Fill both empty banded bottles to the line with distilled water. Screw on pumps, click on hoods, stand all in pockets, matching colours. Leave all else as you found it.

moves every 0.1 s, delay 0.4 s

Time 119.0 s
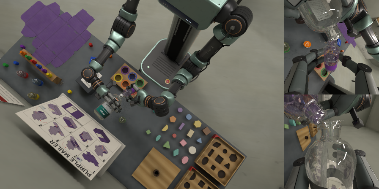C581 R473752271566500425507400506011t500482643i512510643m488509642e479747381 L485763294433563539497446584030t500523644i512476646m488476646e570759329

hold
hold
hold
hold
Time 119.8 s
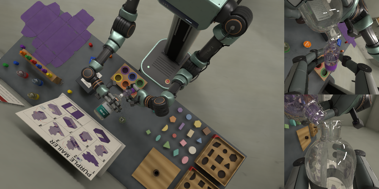C581 R473752271566500425507400506011t500482643i512510643m488509642e480747381 L485763294433563539497446584030t500523644i512476646m488476646e570759329

hold
hold
hold
hold
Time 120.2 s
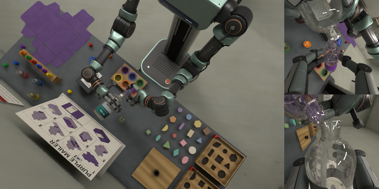C581 R473752271566500425508401507011t500482643i512510643m488509642e479747381 L485763294433563539497446584030t500523644i512476646m488476646e570759329

hold
hold
hold
R502498502
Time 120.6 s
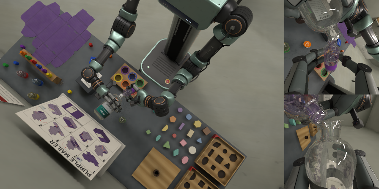C581 R473752271566500425508401507011t500482643i512510643m488509642e479747381 L485763294433563539497446584030t500523644i512476646m488476646e570759329

hold
hold
hold
R500498501
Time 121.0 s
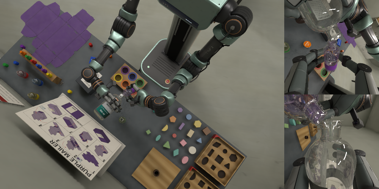C581 R474752271566500425508401507011t500482643i512510643m488509642e480747381 L485763294433563539497446584030t500523644i512476646m488476646e570759329

hold
hold
hold
hold
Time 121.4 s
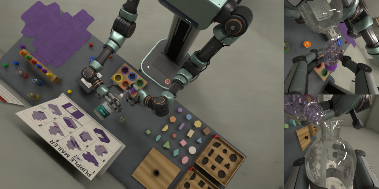C581 R474752271566500425508401507011t500482643i512510643m488509642e480748381 L485763294433563539497446584030t500523644i512476646m488476646e570759329

hold
hold
R501498502499501501500
hold
